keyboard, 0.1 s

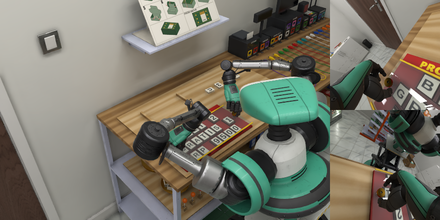R 289 995 1241, -1 100 0, 25 0 -97, 23, tips 15 21 124, 15 73 126, 7 44 74, -10 41 66, -21 39 60. L -3 999 998, 0 100 1, 96 0 27, 23, tips 15 -21 124, 15 -73 125, 6 -44 74, -10 -40 66, -21 -39 59. Base. Camera 1898, -3 62 79, 100 5 0

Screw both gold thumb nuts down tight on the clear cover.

R> f3 q7 x2 thumb 0 2 0 index 0 -2 0 L> f3 q8 x2 thumb 0 -1 0
